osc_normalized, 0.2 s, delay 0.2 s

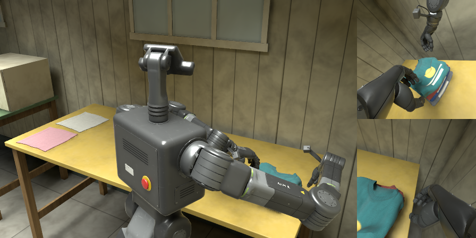R 617 -201 104, -7 40 -92, 98 17 0, 27, tips 15 26 125, 21 68 126, 4 68 125, -13 69 122, -28 71 109. L 426 -25 148, 21 -7 -98, -93 28 -22, 41, tips 15 -19 124, 21 -75 125, 4 -75 125, -13 -76 121, -27 -78 109. Base. Camera -546 -790 905, 57 72 -39, 78 -62 -2

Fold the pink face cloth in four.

[-0.049, 0.001, 0.080, -0.037, -0.018, -0.010, 0.13, 0.000, 0.000, 0.000, 0.000, 0.000, 0.000, 0.000, 0.000, 0.000, 0.000, 0.000, 0.000, 0.000, 0.000, 0.000, -0.024, 0.041, -0.003, 0.001, 0.020, 0.025, 0.12, 0.000, 0.000, 0.000, 0.000, 0.000, 0.000, 0.000, 0.000, 0.000, 0.000, 0.000, 0.000, 0.000, 0.000, 0.000, 0.000, 0.000, 0.000]
